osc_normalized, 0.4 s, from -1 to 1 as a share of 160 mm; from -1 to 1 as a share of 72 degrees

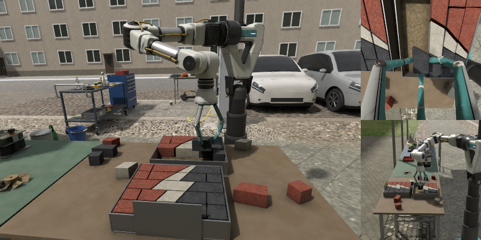R 362 -368 110, 0 0 -100, -61 79 0, 46, tips 0 -30 198, 26 16 199, -24 14 199. Base. Camera 1026 -657 404, -92 26 -28, 28 96 -2

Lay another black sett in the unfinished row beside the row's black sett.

[0.000, 0.008, -0.034, 0.000, 0.000, 0.000, 0.65, 0.000, 0.000, 0.000, 0.000, 0.000, 0.000, 0.000, 0.000, 0.000, 0.000, 0.000, 0.000]
